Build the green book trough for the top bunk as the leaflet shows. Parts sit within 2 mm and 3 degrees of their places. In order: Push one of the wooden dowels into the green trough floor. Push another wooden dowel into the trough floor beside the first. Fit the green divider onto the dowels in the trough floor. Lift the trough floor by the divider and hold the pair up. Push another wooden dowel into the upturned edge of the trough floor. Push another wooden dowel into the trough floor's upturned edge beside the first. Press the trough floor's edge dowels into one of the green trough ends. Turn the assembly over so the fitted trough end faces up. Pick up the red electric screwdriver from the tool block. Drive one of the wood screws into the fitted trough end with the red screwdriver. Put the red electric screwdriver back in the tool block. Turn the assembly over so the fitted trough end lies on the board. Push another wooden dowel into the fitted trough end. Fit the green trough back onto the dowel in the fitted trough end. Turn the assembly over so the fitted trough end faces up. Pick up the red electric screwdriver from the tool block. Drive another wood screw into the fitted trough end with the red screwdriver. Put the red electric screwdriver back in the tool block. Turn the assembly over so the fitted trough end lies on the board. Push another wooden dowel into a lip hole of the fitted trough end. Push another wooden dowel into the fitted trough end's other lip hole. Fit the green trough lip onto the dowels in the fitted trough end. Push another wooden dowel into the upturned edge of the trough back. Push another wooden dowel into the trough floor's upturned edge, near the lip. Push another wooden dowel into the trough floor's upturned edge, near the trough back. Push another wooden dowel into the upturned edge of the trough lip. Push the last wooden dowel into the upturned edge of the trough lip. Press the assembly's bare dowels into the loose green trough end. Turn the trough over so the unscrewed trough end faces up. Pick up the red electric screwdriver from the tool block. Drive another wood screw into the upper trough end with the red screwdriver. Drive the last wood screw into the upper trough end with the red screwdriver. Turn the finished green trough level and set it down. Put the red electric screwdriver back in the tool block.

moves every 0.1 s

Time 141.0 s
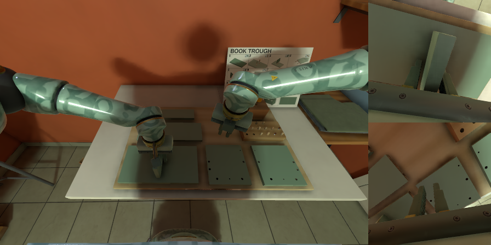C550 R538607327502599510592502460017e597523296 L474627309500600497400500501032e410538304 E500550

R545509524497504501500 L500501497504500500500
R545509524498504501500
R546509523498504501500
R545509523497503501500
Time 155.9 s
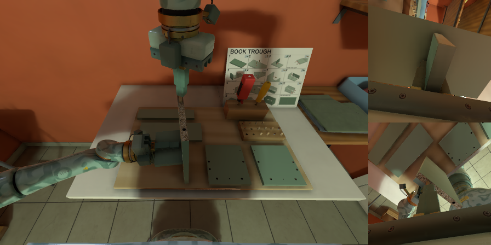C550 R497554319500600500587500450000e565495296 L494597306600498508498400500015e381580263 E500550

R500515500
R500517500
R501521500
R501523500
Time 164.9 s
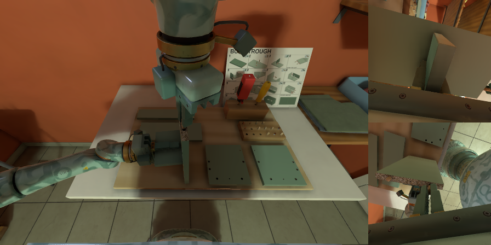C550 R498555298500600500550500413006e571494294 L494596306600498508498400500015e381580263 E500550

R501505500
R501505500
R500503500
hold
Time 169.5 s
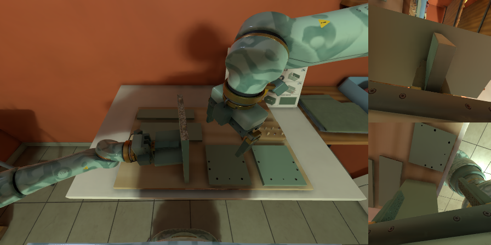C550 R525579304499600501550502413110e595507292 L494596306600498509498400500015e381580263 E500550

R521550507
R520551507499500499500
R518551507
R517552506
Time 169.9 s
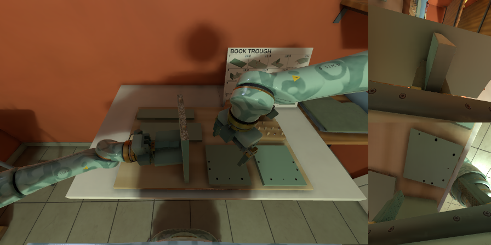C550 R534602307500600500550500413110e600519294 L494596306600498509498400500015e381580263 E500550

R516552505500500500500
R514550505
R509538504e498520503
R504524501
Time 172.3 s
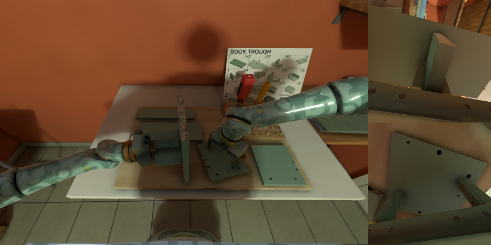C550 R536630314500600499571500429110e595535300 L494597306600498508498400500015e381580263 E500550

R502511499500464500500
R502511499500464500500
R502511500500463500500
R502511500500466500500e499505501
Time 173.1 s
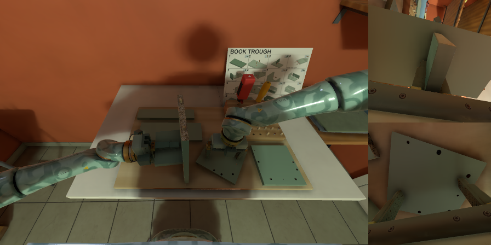C550 R537628313500600499600500498110e594531300 L494597306600498508498400500015e381580263 E500550

R500474499
R500488499
hold
hold
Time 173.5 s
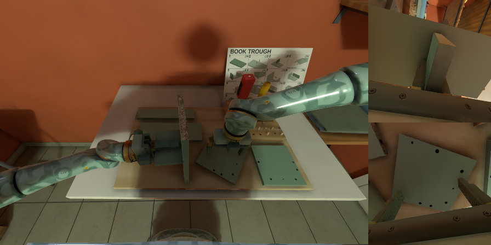C550 R536622313500600500600500499110e595527298 L494597306600498509498400500015e381580263 E500550

hold
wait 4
R503477498500505500460 L500494499
R506453496500509500460 L501487499501500499500
R508443493500512500460 L509476499507501497500
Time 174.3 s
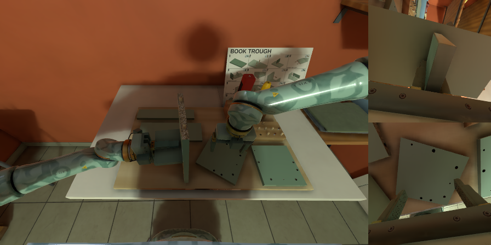C550 R538612313500600500600500493080e598521295 L494595306600498509498400500015e380579263 E500550

R509444492500514500460 L517472499513501496500
R510444493499515500460 L521474499517501495500
R510444494499515500460 L522479499518501494500
R509443493499515500471 L521484499518501495500
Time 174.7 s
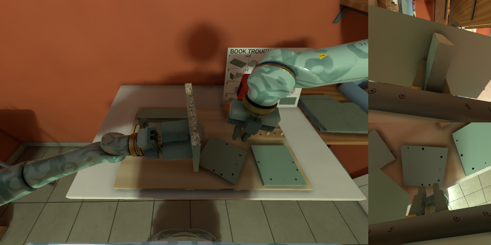C550 R541588311500600500596500472015e606509286 L502585306599490505492403477015e385582267 E500550

R509443493500515499500 L520487500518500496500
R509444493500515499500 L519489501519500496500
R509444493499515500500 L519491500519500496500
R508443493499515500500e503476477 L518493500519499496500
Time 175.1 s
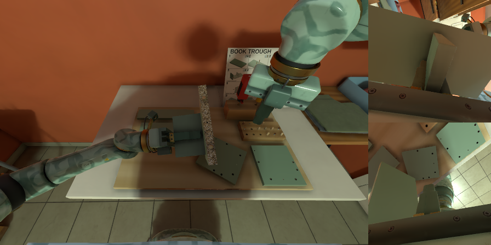C550 R545564308500600500588500452000e610500276 L511580306599484501487414450015e393588270 E500550

R509443493500515500500e500476477 L517493500518499496500
R508443493500514500500e499478478 L516494500518500497500
R508446494499514500500 L516495500519499497500
R507457495499511500500e498487487 L516496501519499497500
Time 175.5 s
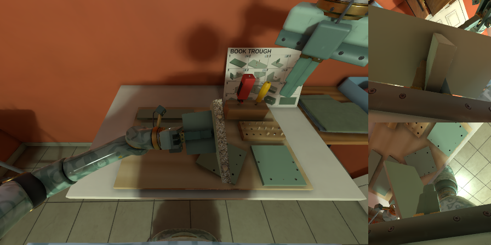C550 R549541306500600500576500435000e610491267 L518578307598480497484432428015e401592273 E500550

R505470496500508500500e499495495 L515497501518499497500
R503484497e500500500 L515498501518499497500
R501495499500502499500 L514498501518499497500
L513498500518499497500
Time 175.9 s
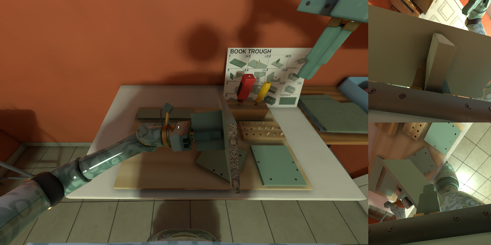C550 R550533305500600500570500429000e610490266 L524578307597477491482456412015e409595275 E500550

L513498500518499497500
L513498500518499497500
L512498500519499497500
L512498501518499497500
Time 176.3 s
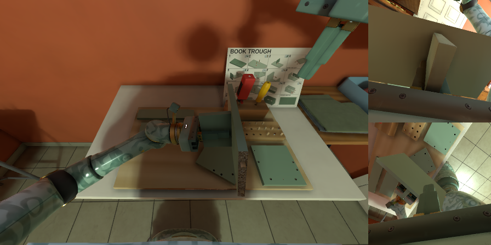C550 R550533305500600500570500429000e609489266 L530578307596477486482483403015e416596276 E500550

L511499501518499497500
L511499500518499497500
L510499500518499497500
L510499500518500497500
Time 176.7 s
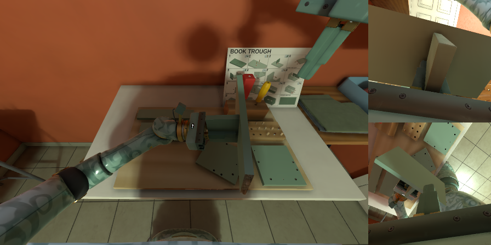C550 R550533305500600500570500429000e609489266 L534578308595477480482511402015e422597279 E500550

L509499500518500497500
L509500500518500496500
L509500500518500496500
L508499499518500496500
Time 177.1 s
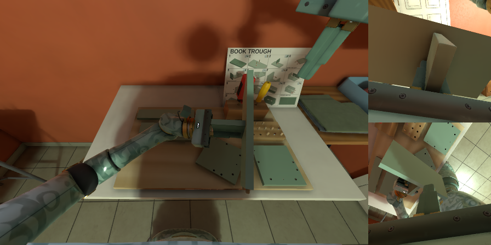C550 R550533305500600500570500429000e609489266 L538579308594479473483539409015e428596281 E500550

L507499499518500496500
L507500500519500496500
L507500500519500496500
L506500499518501496500
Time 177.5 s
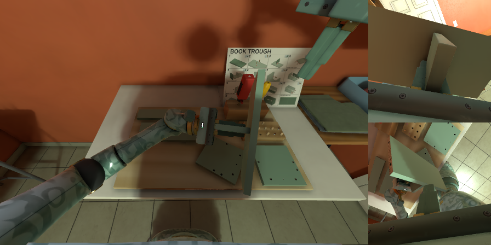C550 R550533305500600500570500429000e609489266 L541579308593483467486564424015e432594284 E500550

L505501499517501496500
L505501499518501495500
L505500499518502495500
L504501499518502495500
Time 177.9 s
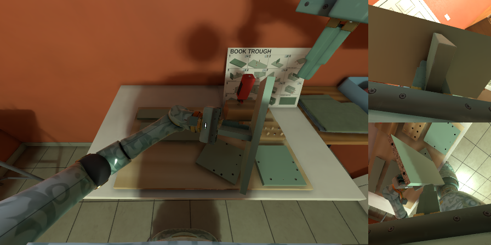C550 R550533305500600500570500429000e609489266 L543580308591487461489583445015e436592286 E500550

L503501499518502495500
L503501499517502495500
L503501499517502495500
L502501498517503494500
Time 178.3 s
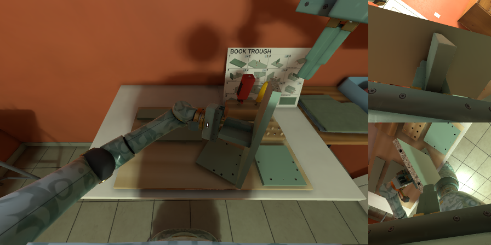C550 R550533305500600500570500429000e609489266 L545582308589492454494595470015e439589289 E500550

L502502499518503494500
L502503500518503494500
R499503499 L502504499516503495500
R500520499 L502506499511501497500
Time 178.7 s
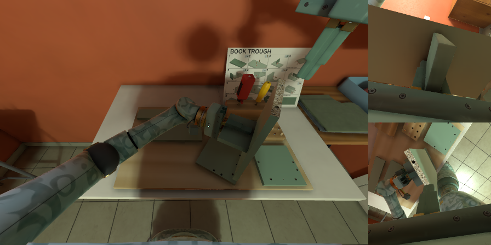C550 R550533305500600500570500429000e609490266 L546583308586497448501600496015e442586291 E500550

R500536499 L501508499
R500533500 L500505499501500499500
R500520500 L499501499
R499508499
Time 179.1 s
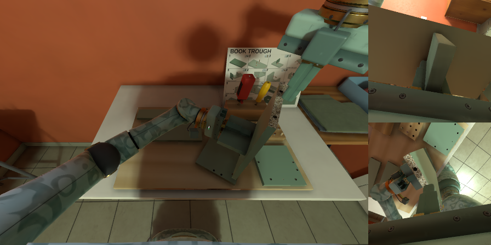C550 R550546305500600500570500429000e612495269 L546586308585499448502600501015e443586291 E500550

hold
hold
hold
R501503499 L500502500499501500500
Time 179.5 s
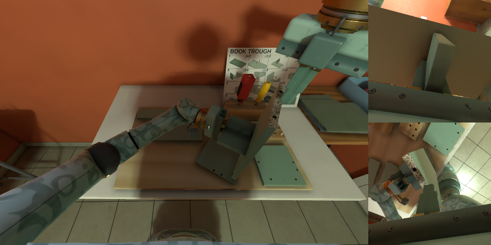C550 R550547305500600500570500429000e612496269 L546586308585499448502600501015e443586291 E500550

R501506499500499501500 L500506500
R501509500 L500508499500501501500
R500509499 L500508499
R499509499 L500506499500500501500
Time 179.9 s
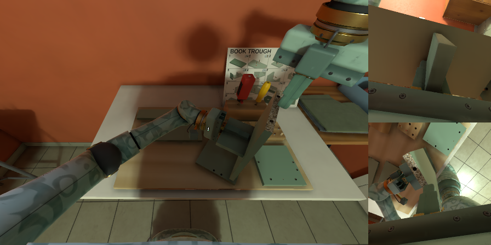C550 R550551305499600500571500429000e613498269 L546590308585500447500600501015e444586291 E500550

R499508499 L500505499499500500500
R500505499 L500504499
L500503500
L500502499
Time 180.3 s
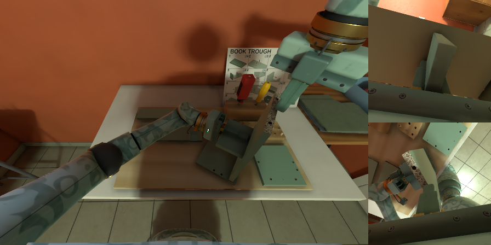C550 R550553305499600500571500429000e614499270 L546592308585500447500600500015e444586291 E500550

hold
hold
hold
R500505500
R500510499 L500502499
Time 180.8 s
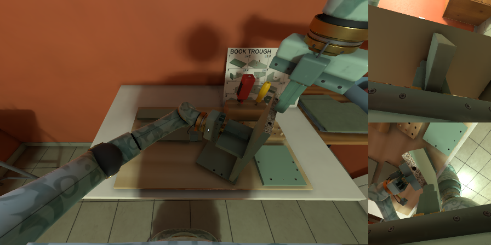C550 R550554305499600500571500429000e614499270 L546592308585500447500600500015e445586291 E500550

R500512499 L500503499
R500512500
R500512500 L500502500
R500516500 L500501500
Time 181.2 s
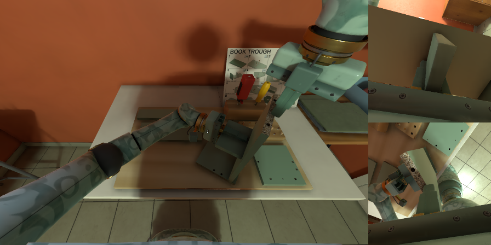C550 R550557305499600500571501429000e614501271 L546593309585500447500600500015e445586291 E500550

hold
R501514501 L501499500
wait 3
R500512501
R500501501e498496499
